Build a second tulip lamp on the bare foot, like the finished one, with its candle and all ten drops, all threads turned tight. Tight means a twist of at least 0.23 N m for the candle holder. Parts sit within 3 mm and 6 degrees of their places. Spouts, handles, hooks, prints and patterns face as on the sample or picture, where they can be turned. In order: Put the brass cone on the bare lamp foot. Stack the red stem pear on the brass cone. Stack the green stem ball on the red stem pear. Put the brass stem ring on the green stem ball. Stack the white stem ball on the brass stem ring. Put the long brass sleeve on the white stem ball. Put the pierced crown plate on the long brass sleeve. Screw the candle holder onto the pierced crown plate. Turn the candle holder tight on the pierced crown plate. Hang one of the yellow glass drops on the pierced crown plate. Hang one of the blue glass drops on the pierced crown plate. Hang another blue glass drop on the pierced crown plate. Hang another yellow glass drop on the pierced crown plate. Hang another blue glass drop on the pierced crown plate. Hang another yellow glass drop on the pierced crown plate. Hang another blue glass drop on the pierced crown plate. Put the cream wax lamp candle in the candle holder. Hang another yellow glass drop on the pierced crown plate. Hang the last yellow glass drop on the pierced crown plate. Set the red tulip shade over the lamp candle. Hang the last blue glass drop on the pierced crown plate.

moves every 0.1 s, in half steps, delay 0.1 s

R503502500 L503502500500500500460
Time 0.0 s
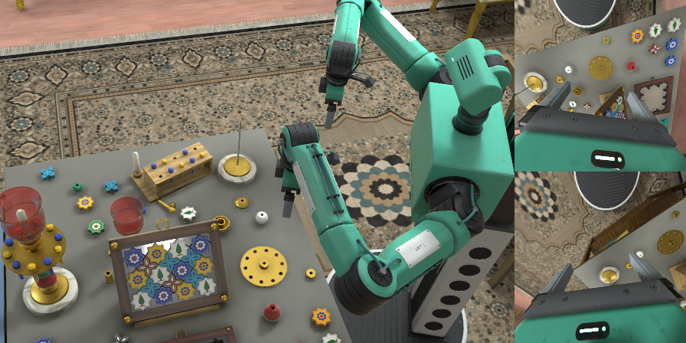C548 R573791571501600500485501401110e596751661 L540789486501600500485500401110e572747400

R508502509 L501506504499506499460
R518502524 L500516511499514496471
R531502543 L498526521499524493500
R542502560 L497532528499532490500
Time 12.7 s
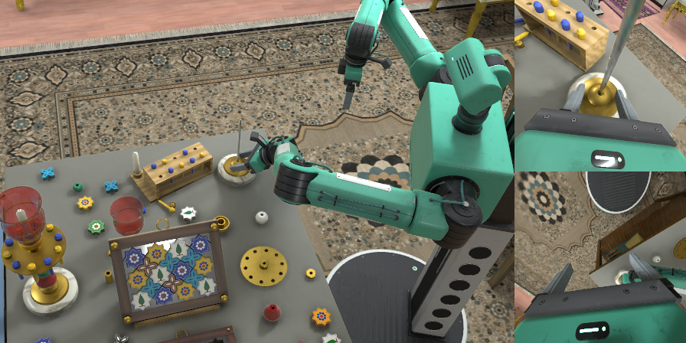C548 R589792594500600500485500401110e621758679 L507860579430564530540500592059e544772485

L523480489
L531474483
L537472469500504500500
L537472449501510501500
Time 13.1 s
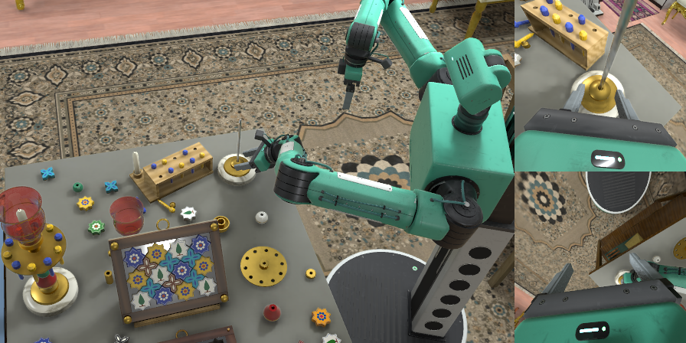C548 R589792594500600500485500401110e621758679 L512855576430564531540500592059e544767481

L526484424501520501500
L517496403501528501512
L514504391503532503500
L517504394503532503500e514502357
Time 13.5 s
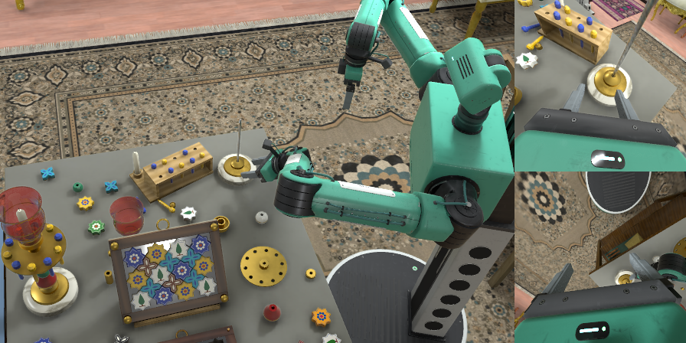C548 R589792594500600500485500401110e621758679 L517852559435563542554500584071e543763457

L517504397503530503500e524514350
L515504396503532503500e538516348
L514504394503532503500e554522346
L515506393503532503500e565516355
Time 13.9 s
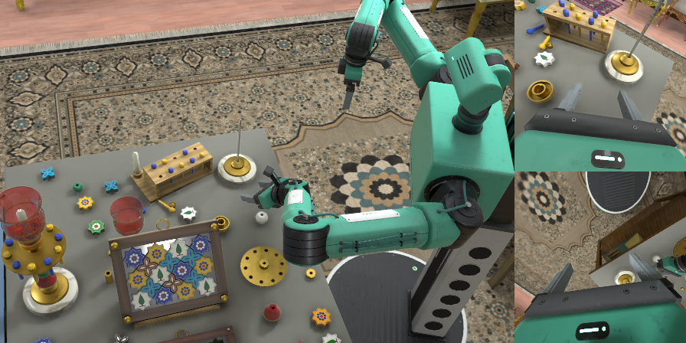C548 R589792594500600500485500401110e622758679 L520852537445560558573500569071e551767424

L515504396503530503500e572504371
L515502396503530503500
L517504394503532500500
L515504393503532500500
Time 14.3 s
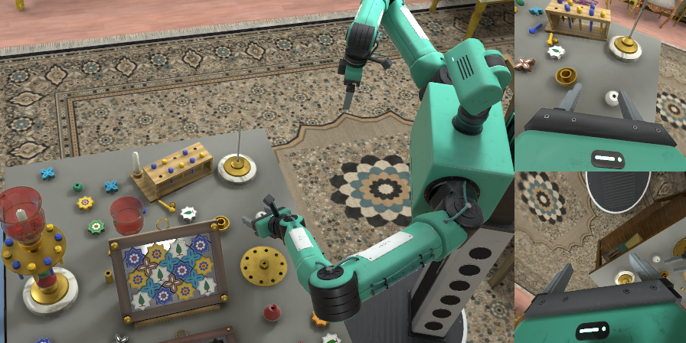C548 R589792594500600500485500401110e622758679 L523852514459558570586500550071e568769399

L517504394504532501500
L518504396504532501500
L517502394504532501500e578520440
L517502397503532500500e580534444
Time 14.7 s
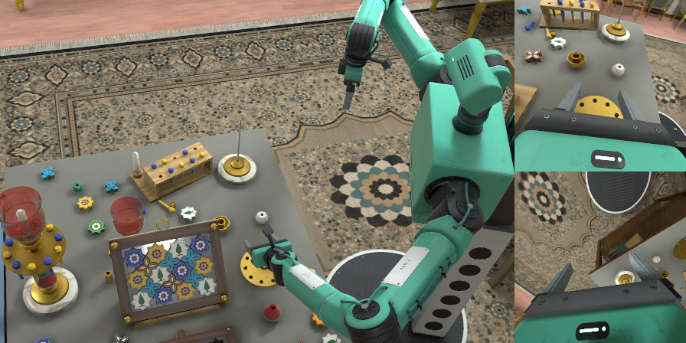C548 R589791594500600500485500401110e621758679 L527853488478555581597500526071e586771383

L518504393503532500500e574540453
Re497496500 L518504393503532500500e561538465
L518502393503532500500e548524478
L519506394504532499500
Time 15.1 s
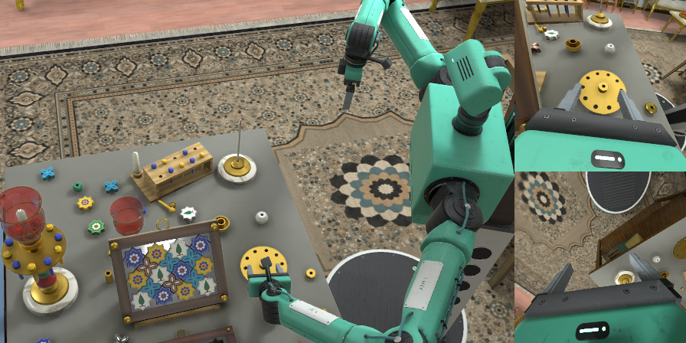C548 R589791594500600500485500401110e621758679 L530853467495553585600501505071e600779374

L517504397504532499500
L515502398503530500500
L515500418503524500500
L512500441503518500500
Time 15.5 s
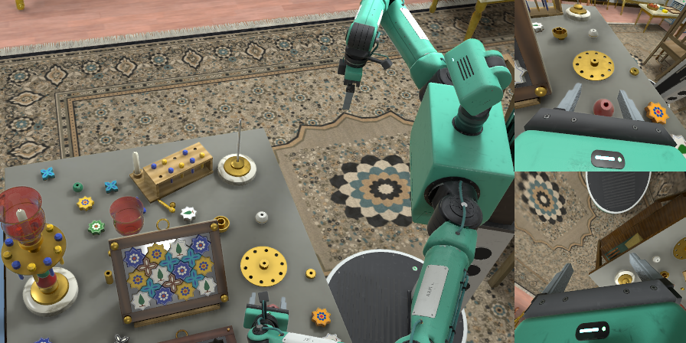C548 R589791593501600500485500401110e621758679 L534854444514551585599500484071e603781373

L506500472501512499500
L501500493
hold
hold
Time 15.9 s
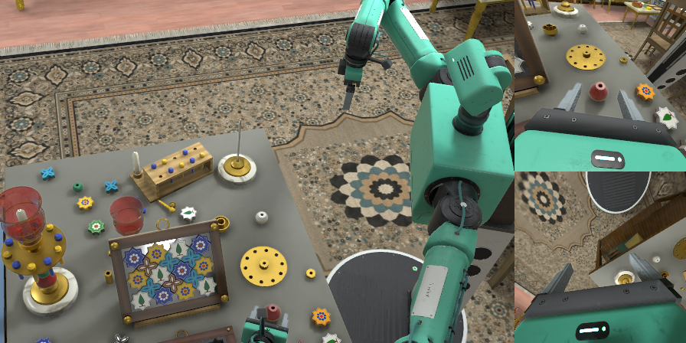C548 R589791593500600500485500401110e621758679 L534854438520550584597500477071e602781373

hold
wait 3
L501500504
hold
hold
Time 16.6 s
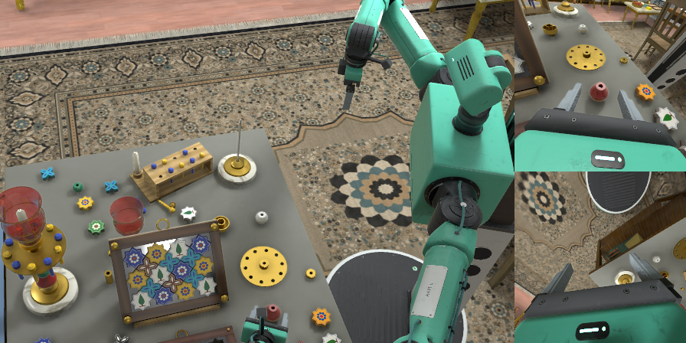C548 R589791593500600500485500401110e621758679 L534854439520550584597500477071e602781373

hold
L506520514
L510538527e484500507
L512550533e477504511
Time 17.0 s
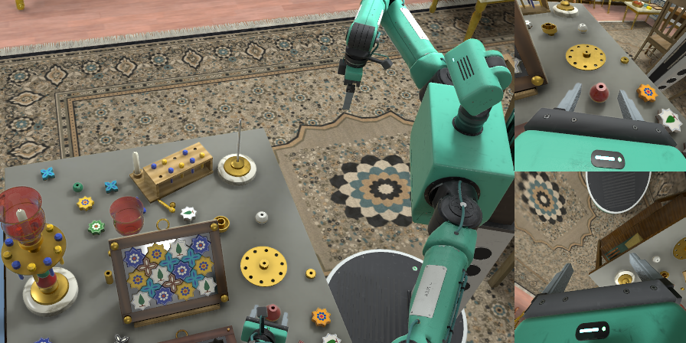C548 R589791593500600500485500401110e621758679 L535858442520550584597500477071e600781374

L512552533500500500492
L510548524
L504536513499500501495
L501518504
